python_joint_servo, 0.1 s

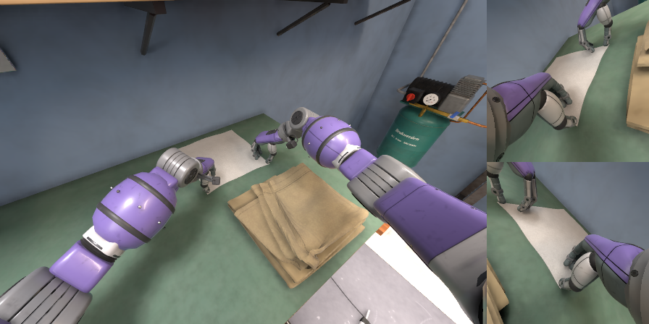R joints 82 31 -38 45 77 -59 -49, 675 -266 17, 6 5 -100, 75 65 8, 28, tips 15 25 124, 21 68 125, 4 68 125, -13 68 122. L joints 75 10 -55 78 24 -63 27, 610 -50 17, 8 -3 -100, -90 43 -8, 28, tips 15 -25 124, 21 -68 125, 4 -69 125, -13 -68 122. Torso joints 409. Base. Head -18 42. Camera 172 -26 496, 71 -23 -67, -31 -95 0
right.servo_j([1.437, 0.539, -0.656, 0.791, 1.349, -1.023, -0.859])
right.gripper.move(0.028)
right.move_thumb(0.015, 0.025, 0.124)
right.move_index(0.021, 0.068, 0.125)
right.move_middle(0.004, 0.068, 0.125)
right.move_ring(-0.013, 0.068, 0.122)
left.servo_j([1.307, 0.168, -0.953, 1.361, 0.426, -1.095, 0.469])
left.gripper.move(0.028)
left.move_thumb(0.015, -0.025, 0.124)
left.move_index(0.021, -0.068, 0.125)
left.move_middle(0.004, -0.069, 0.125)
left.move_ring(-0.013, -0.068, 0.122)
torso.move(0.409)
base.move(0.000, 0.000, 0.000)
head.move(-0.316, 0.734)

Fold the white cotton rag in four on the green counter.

right.servo_j([1.437, 0.532, -0.655, 0.778, 1.350, -1.018, -0.869])
right.gripper.move(0.023)
right.move_thumb(0.015, 0.029, 0.124)
right.move_index(0.021, 0.066, 0.125)
right.move_middle(0.004, 0.067, 0.125)
right.move_ring(-0.013, 0.065, 0.122)
left.servo_j([1.307, 0.164, -0.955, 1.349, 0.424, -1.085, 0.467])
left.gripper.move(0.023)
left.move_thumb(0.016, -0.029, 0.124)
left.move_index(0.021, -0.066, 0.125)
left.move_middle(0.004, -0.067, 0.125)
left.move_ring(-0.013, -0.064, 0.122)
head.move(-0.314, 0.732)
